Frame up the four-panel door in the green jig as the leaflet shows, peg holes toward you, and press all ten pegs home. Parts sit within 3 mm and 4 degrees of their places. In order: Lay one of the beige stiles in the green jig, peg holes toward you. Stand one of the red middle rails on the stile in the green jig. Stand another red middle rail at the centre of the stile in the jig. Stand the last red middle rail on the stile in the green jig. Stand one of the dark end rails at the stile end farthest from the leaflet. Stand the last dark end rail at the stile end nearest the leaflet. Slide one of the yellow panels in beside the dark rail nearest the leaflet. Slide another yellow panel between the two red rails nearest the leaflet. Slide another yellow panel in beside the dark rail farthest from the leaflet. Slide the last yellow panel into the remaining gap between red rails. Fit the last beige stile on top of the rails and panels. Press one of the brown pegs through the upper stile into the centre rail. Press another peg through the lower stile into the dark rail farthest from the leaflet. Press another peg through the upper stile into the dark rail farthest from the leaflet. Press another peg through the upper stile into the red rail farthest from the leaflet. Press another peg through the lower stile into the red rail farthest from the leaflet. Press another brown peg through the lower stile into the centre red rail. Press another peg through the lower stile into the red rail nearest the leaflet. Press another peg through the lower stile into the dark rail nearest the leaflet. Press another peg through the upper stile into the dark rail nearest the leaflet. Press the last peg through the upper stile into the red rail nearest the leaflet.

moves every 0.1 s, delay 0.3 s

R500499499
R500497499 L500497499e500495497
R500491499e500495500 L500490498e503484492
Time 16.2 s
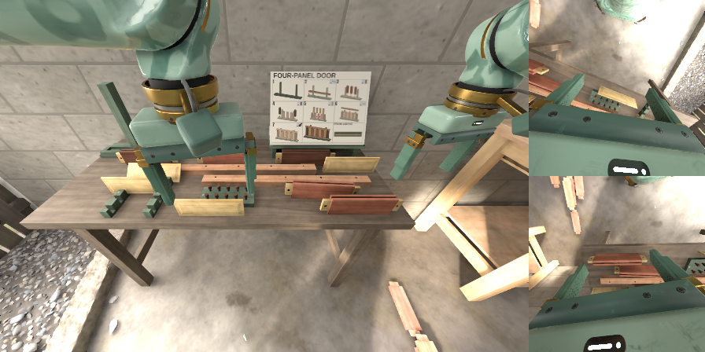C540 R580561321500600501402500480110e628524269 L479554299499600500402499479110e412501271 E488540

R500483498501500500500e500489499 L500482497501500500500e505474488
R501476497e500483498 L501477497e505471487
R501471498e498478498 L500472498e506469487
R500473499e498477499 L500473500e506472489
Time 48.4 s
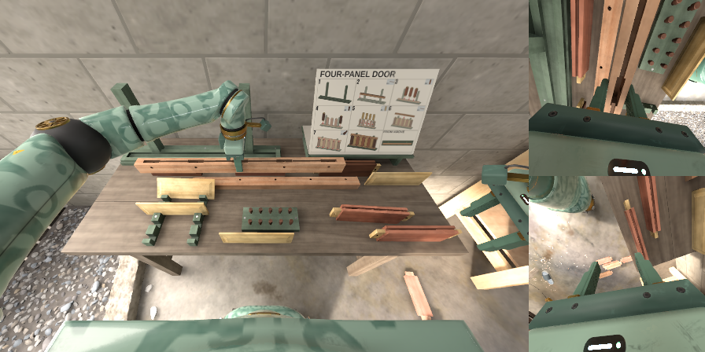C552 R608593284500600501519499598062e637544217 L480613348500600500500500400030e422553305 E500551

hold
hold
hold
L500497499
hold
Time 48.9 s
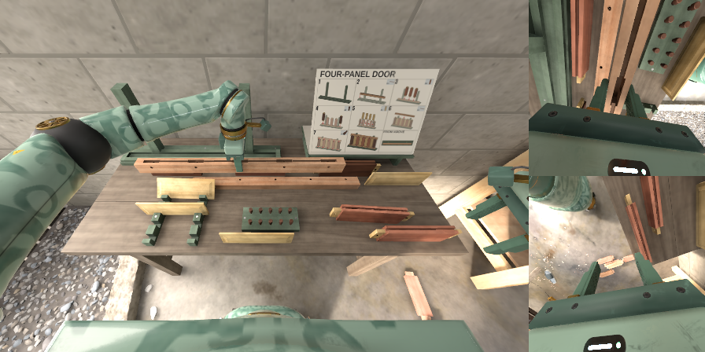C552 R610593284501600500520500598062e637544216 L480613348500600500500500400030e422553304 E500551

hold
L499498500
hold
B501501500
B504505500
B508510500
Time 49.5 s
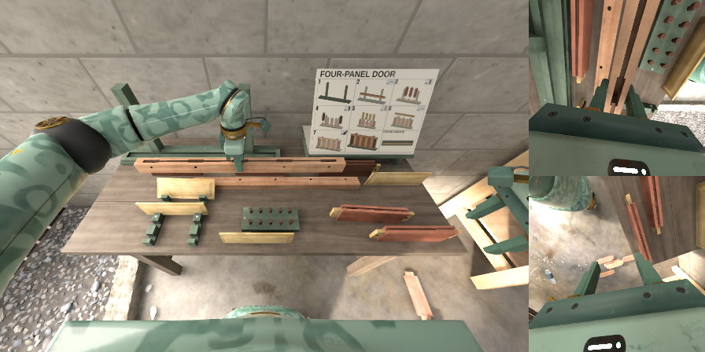C552 R610593284501600500520500598062e637544216 L480613348500600500500500400030e422553304 E500551

R498499500 B512516500
B516521500
B519524500
B522528500
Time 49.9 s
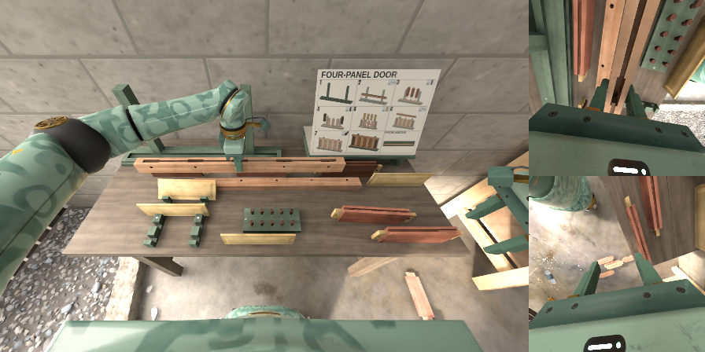C551 R610593284500600500520500598062e637544217 L479613348500600500500500400030e421553305 E500551

B525532500
B527535500
B528536500
B528536500
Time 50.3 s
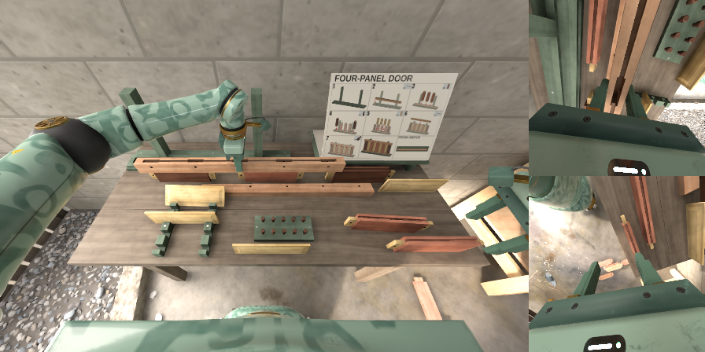C551 R610593284500600500520500598062e635544218 L479613348500600500500500400030e420553306 E500551

B528536500
B528536500
B526533500
B524530500
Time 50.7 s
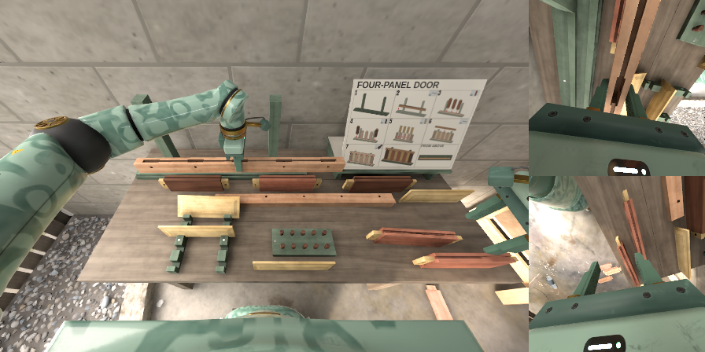C552 R610593283501600500520500598062e637544216 L479613348500600500500500400030e422553304 E500551

B521527500
B518523500
B514519500
B510513500
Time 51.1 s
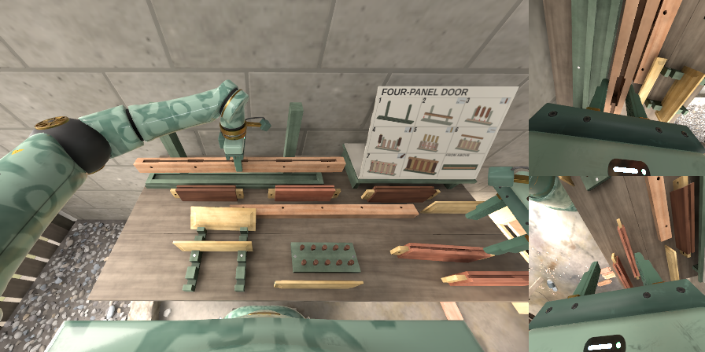C552 R610593283501600500520500598062e638544216 L480613348500600500500500400030e422553304 E500551

B506507500
hold
hold
hold
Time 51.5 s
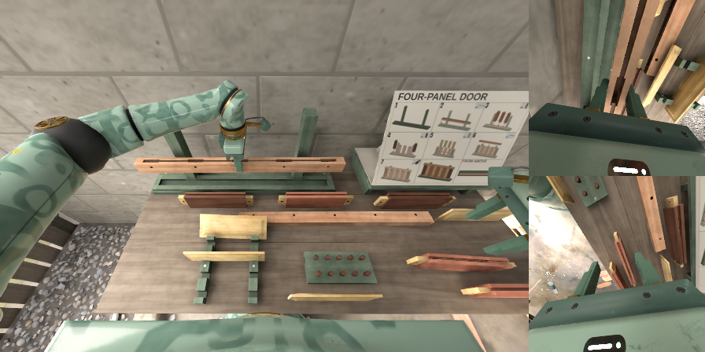C552 R610593283501600500520500598062e638544216 L480613348500600500500500400030e422553304 E500551

hold
hold
hold
L500509501
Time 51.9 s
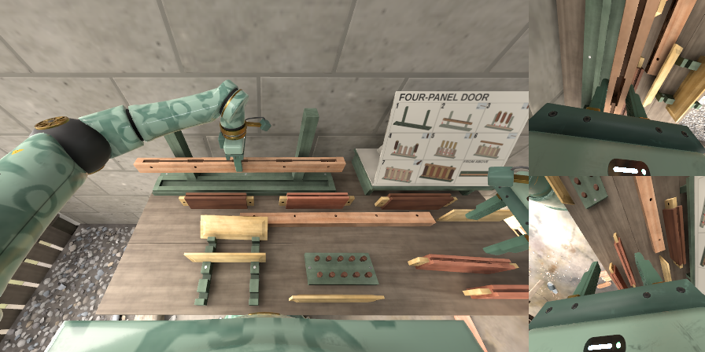C552 R610593284501600500520500598062e637544216 L479613348500600500500500400030e422553305 E500551

L500520503
L500528505
L500530506
L500532506
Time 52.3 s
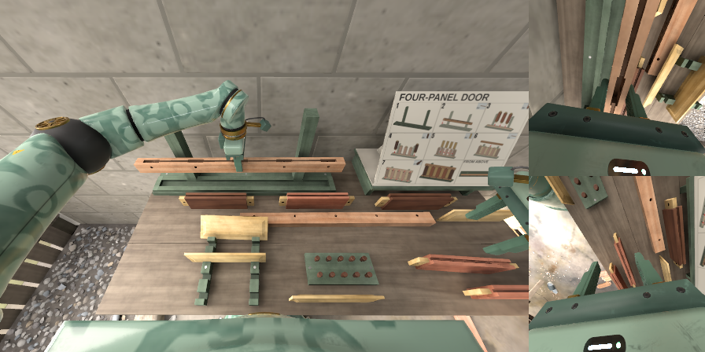C552 R610593284501600500520500598062e637544216 L479614348500600500500500400030e422554304 E500551

L501532506
L500528505
L500523504
L500512502501500501500
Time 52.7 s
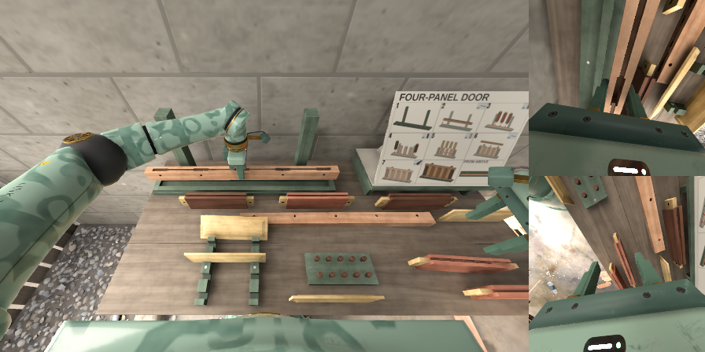C552 R610593283501600500520500598062e637544216 L480628351500600500500500400030e426561303 E500551

L500503500
hold
hold
L500498500
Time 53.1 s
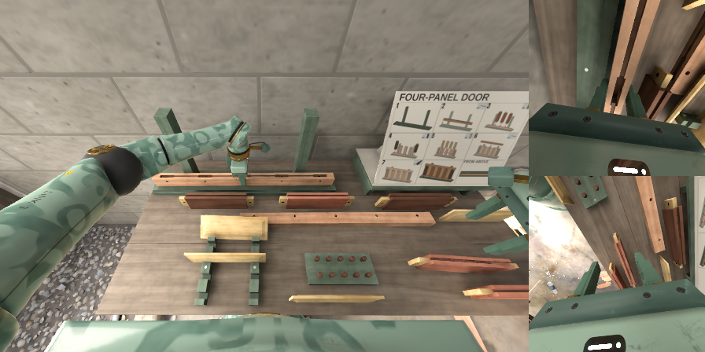C552 R610593283501600500520500598062e637544216 L480638352499600500500500400030e431566302 E500551

hold
L500499502
L499500504
L499501504
L500502503
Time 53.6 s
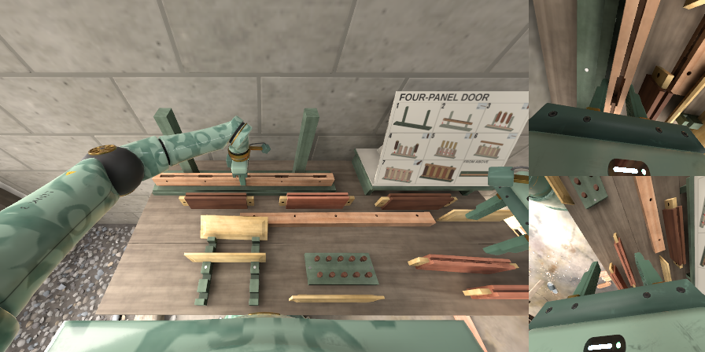C552 R610593283501600500520500598062e637544216 L480639353499600500500500400030e431566302 E500551

L500503502
L500503501
L500503501
L500504501
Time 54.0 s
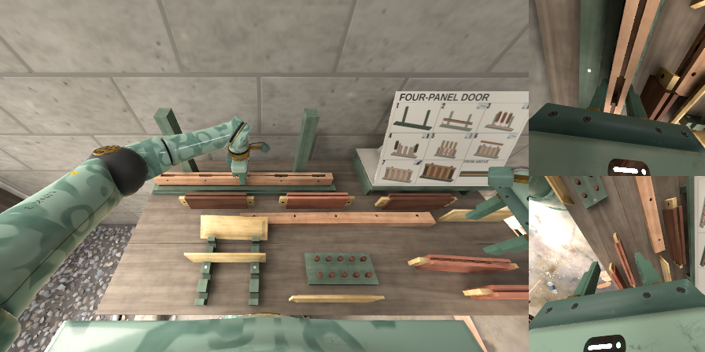C552 R610593283501600500520500598062e637544216 L479640354499600500500500400030e432567302 E500551

L500504500
L499505500
L499505500
L500504500
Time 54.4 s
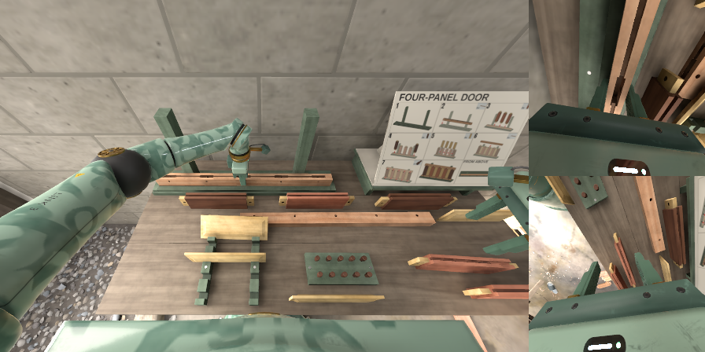C551 R610593284501600500520500598062e637544216 L479642355499600500499500400030e434568302 E500551

L500503500
hold
hold
R491503506500499500497 L500500500500500500514
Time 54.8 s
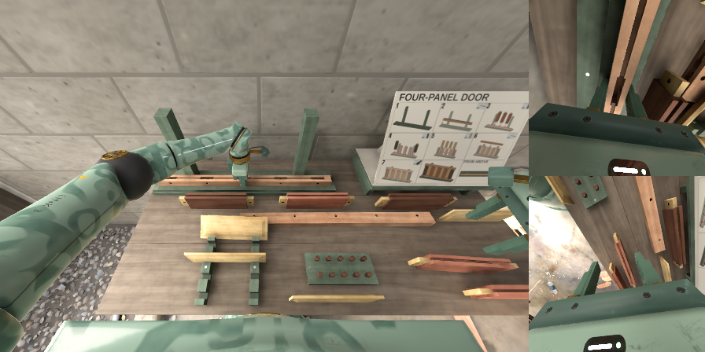C552 R610593284501600500520500598062e637544216 L479645355499600501499501400030e435569302 E500551

R481507514500498500500 L500498500
R471511522500497500497 L500489500
R464515528500497500493 L499478500
R460516531500497500500 L500466498500500499500
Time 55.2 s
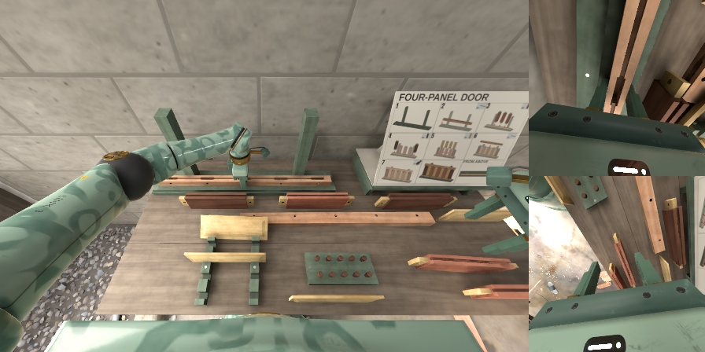C551 R608593285500600500520500598059e637544218 L479645355499600501499501400044e435569302 E500551

R458516531501496500496 L500458495500500497500e480483503
R458516531501496501500 L500454486500500492500e467486499
R458516531501496501495 L500453476500500488500e457490494
R458517532501496500500 L500453470499500485500
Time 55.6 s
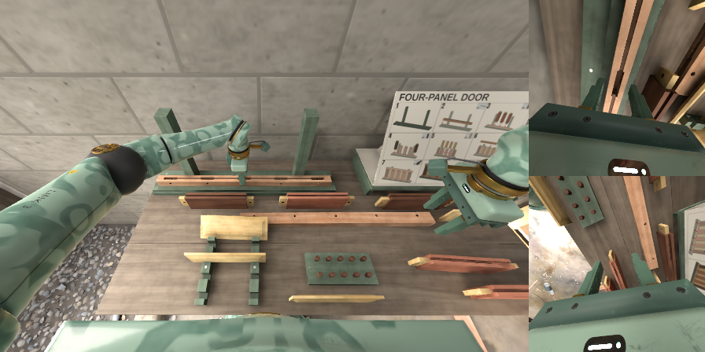C552 R594599296501600499515501599052e638540238 L479636355500600501499501400044e431565303 E500551

R458516532501496500500 L500454469499500484500
R458516532501496501500 L501454469499500483500
R459516531501496501500 L501455469499500483500
R459516532501496501500e464506542 L501454469499500484500
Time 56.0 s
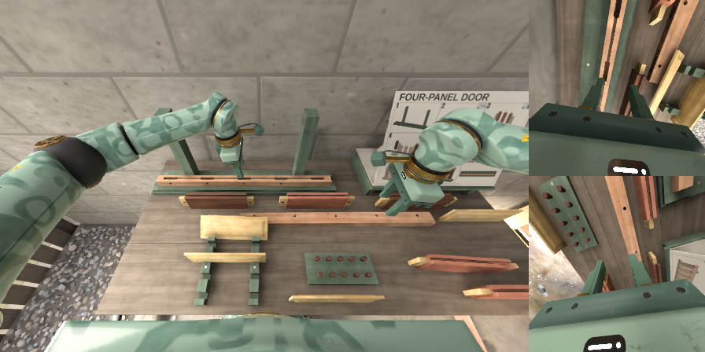C552 R577607309501600499509500600043e631539263 L480617346515599502500502400044e415560301 E500551

R459517531501497500500 L500453468499500484500
R464522528501497500500 L500453469499500483500
R471529522 L501453469499501483500
R483529514501498501500 L501453469500501484500
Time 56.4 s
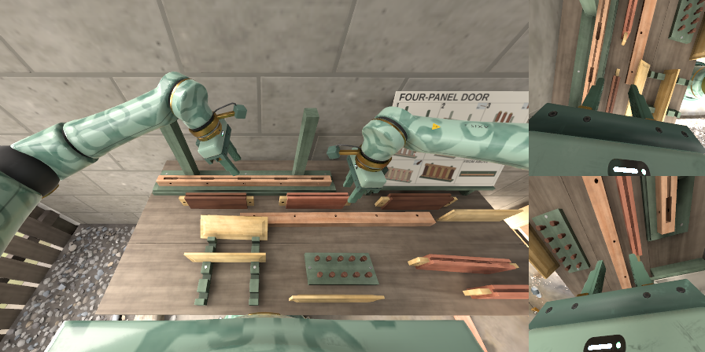C552 R559614323501600499504501600043e617542283 L480597333538592502500502400044e399559294 E500551

R493526506 L501454469500500484500
R499515501 L501463474499500487500
L501473481499501490500e493506492
L501485491
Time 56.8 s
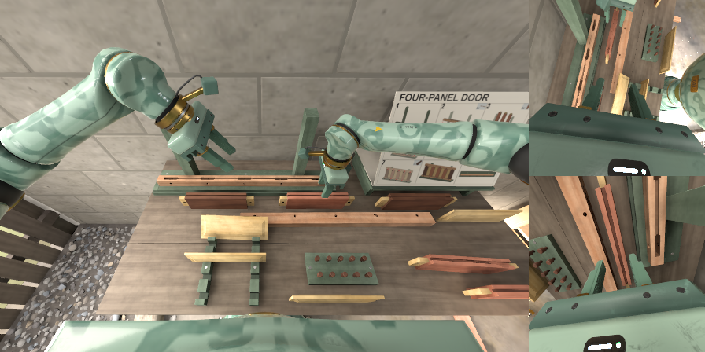C552 R546627332501600499500501600043e603550293 L481575319561579502500502400044e387559285 E500551

hold
L500499499500500499500
L500500499
hold
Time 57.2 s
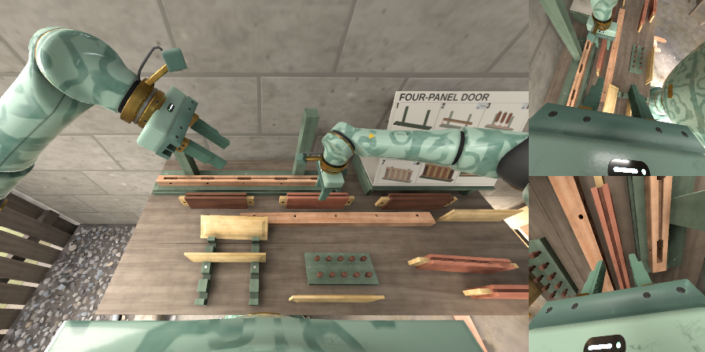C552 R546629332500600500500500600043e603551293 L481565313570572501500502400044e386560283 E500551

hold
hold
hold
L500501500
hold
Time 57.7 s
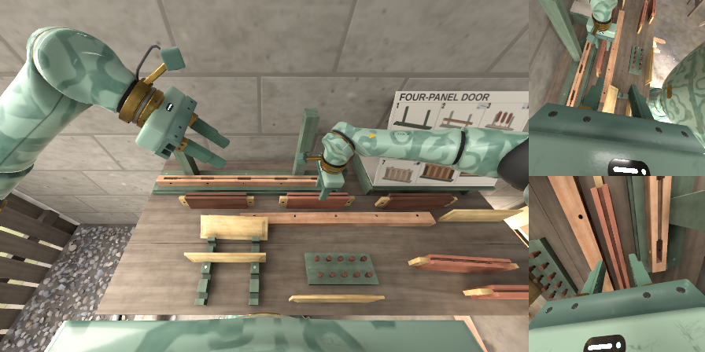C552 R546629332500600500500500600043e603551293 L481565313570571501500501400044e385560282 E500551

hold
hold
R500507499
R500515498
R500520498
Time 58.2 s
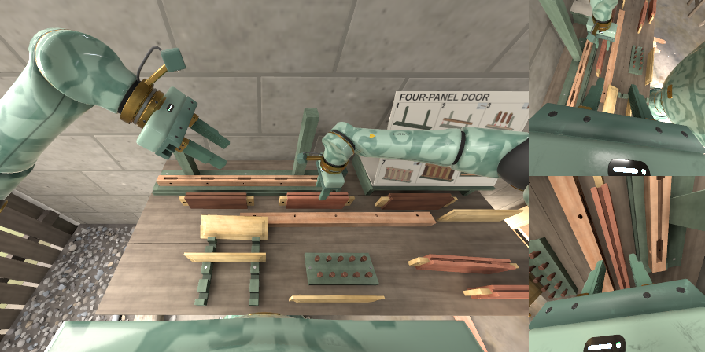C552 R546629332500600500500500600043e603551293 L481565313570571501500501400044e385560282 E500551

R500521499
R500520499
R500517499
R500511500
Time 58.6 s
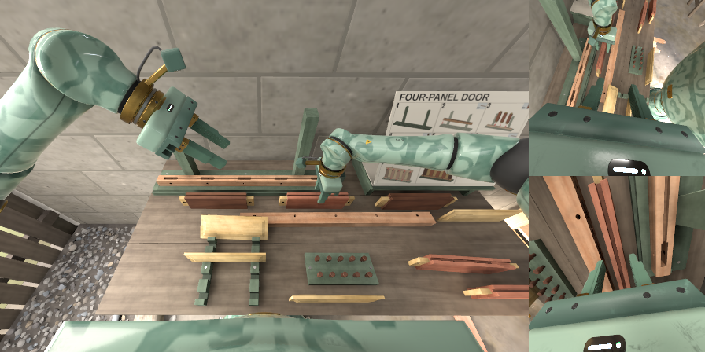C552 R546634332500600500500500600043e602554293 L481565313570571501500501400044e385560282 E500551

L501499499
hold
R500499499500500500460
R501499499500500500460
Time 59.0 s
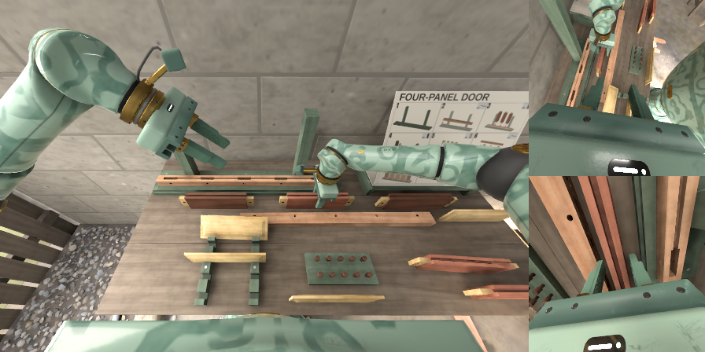C552 R546642332500600500500500600043e601558293 L481565313570571501500501400044e385560282 E500551

R501499499500500500460
R500500499500500500490
R500500500500500500490
R500500500500500500490
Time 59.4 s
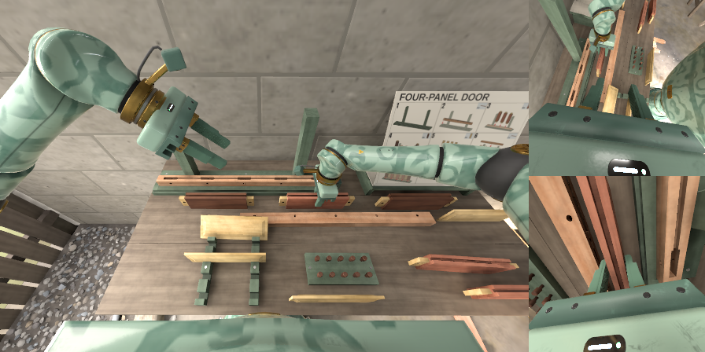C552 R546642332500600500500500600024e601558293 L481565313570571501500501400044e386560283 E500551

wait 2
R500488500
R500475500
R499459499
R496449497500500502500
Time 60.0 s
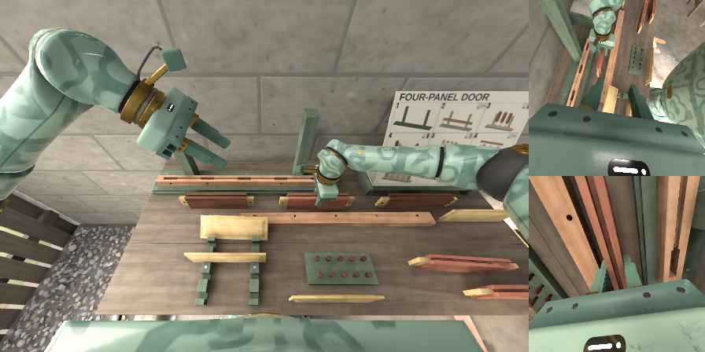C552 R546641332500600500500500600024e601558293 L481565313570571501500501400044e386560283 E500551

R487450493500500508500
R478456488499500514500
R472465484499500517500
R469470482500500519500
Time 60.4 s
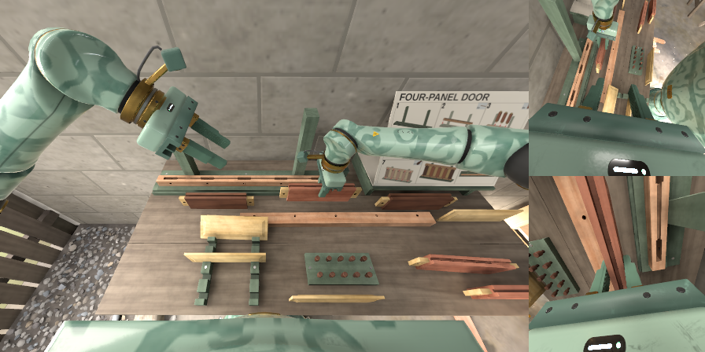C552 R545624331498600501500499600024e604550293 L481565313570571501500501400044e386560283 E500551

R467472481500500520500
R468472481500500520500
R468472481500500520500
R468472481500500521500
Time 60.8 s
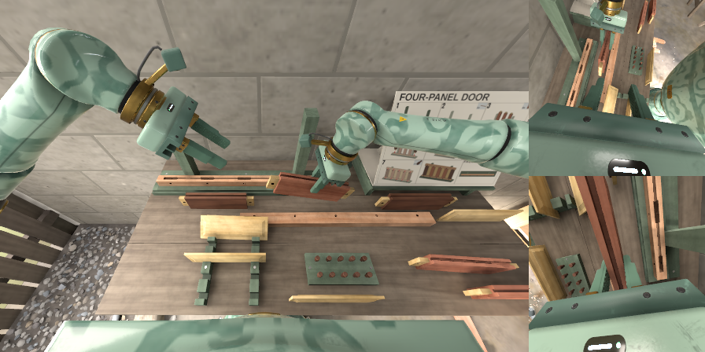C552 R533609324473596500500500600024e610548289 L481565313570571501500501400044e386560283 E500551

R469472482499500521500
R470472482499500519500
R475476485500500516500
R482482489500500512500
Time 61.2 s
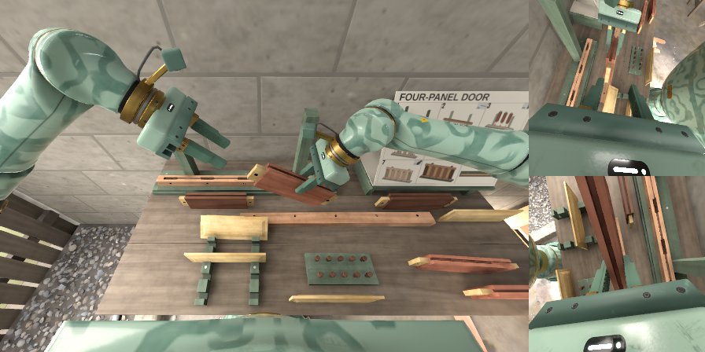C552 R518597316443582500500500600024e615553284 L481565313570571501500501400044e385560283 E500551

R490490494500500507500
hold
hold
hold
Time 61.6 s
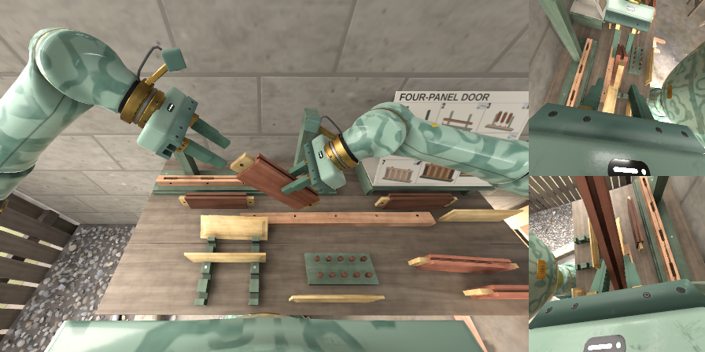C552 R510589311431572500500500600024e615556282 L481565313570571501500501400044e386560283 E500551

L506503498499500500500
L513508497
L518512498
L519516498
R500499499500500501500 L520518499500500499500
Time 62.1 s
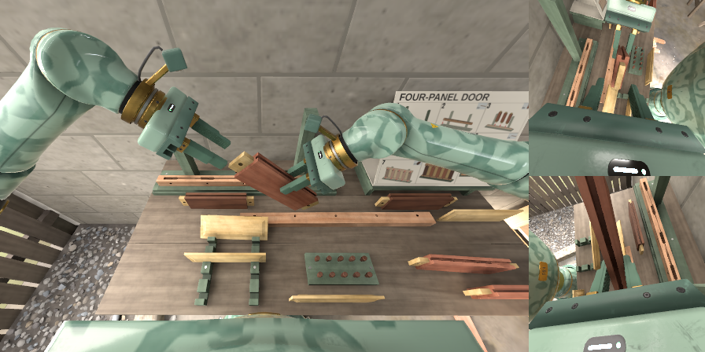C552 R510589311430571500500500600024e615556282 L482566312570571501500501400044e386560283 E500551

L519518499
L516515499
L513512499
L507507500
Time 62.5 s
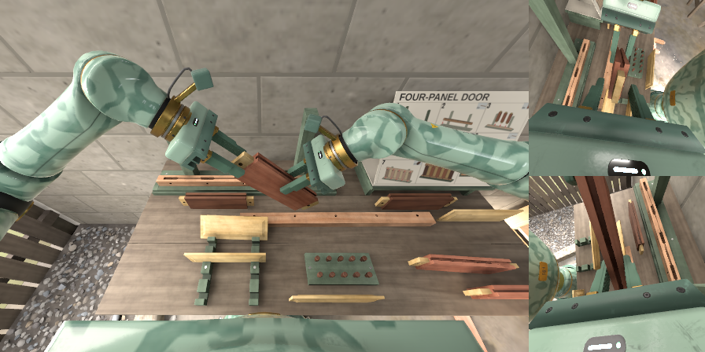C552 R510589311430571500500500600024e615556282 L490573312571571500500500400044e391565286 E500551

hold
L500500499
L500499499500499500460
L500499499500500500460
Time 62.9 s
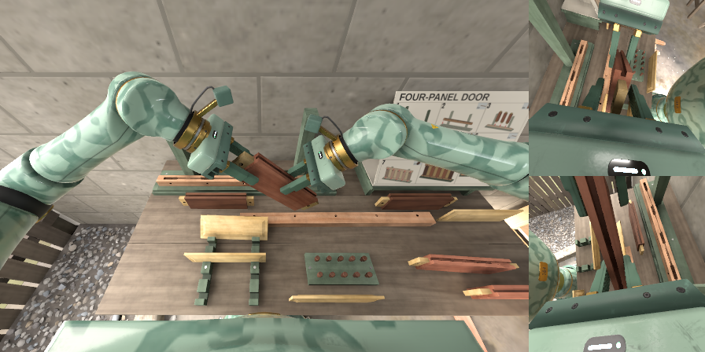C552 R510589311429571500500500600024e615556282 L496578312571571500500500400044e395568287 E500551

L500499500500500500460
L500500500500500500490
L500500500500500500490
L500499499500500500490
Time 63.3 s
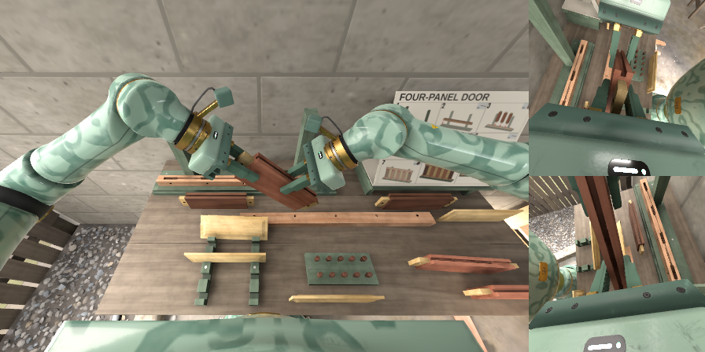C552 R510589311429571500500500600024e615556282 L496578312571571500501500400024e395568287 E500551

hold
hold
L500500500
hold
hold
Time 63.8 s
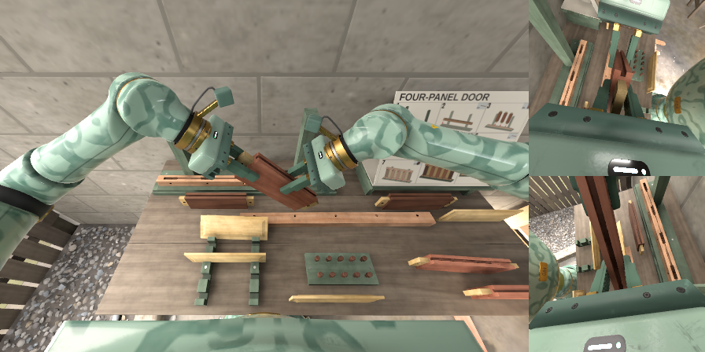C552 R510589311429571500500500600024e615556282 L496578312571571500500500400024e395568287 E500551

hold
R500499499500500500522
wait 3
R504496500
R510490500
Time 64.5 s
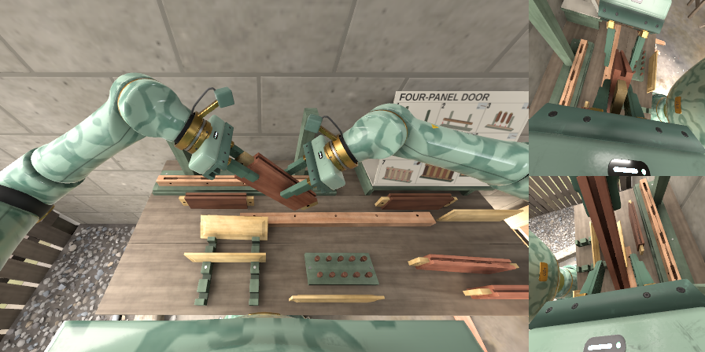C552 R510589311429571500500500600046e615556282 L496578312570571500500500400024e395568288 E500551

R520484499500500499500 L495497500500500501500
R532480497500500497500 L488494501500500505500
R542485496500500494500 L478490504501500510500
R547498494500500490500 L469487506501500514500
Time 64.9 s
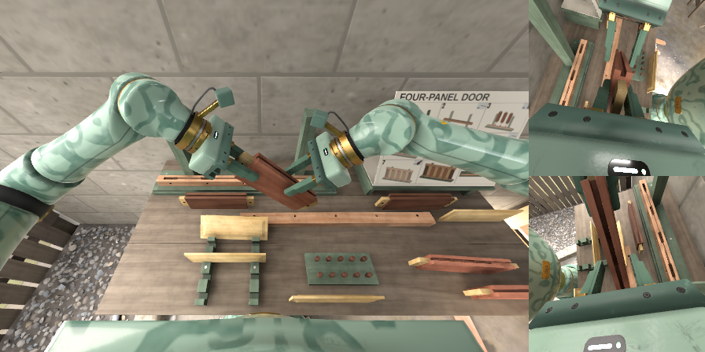C552 R513586311429571500500500600046e617555281 L495578312570571500500500400024e395568287 E500551

R551508493500499487500 L462486510500500517500
R551513492500499486500 L460489513500500517500
R551514492499500485500 L459493518500500518500
R551513492499500485500 L459498524500500518500
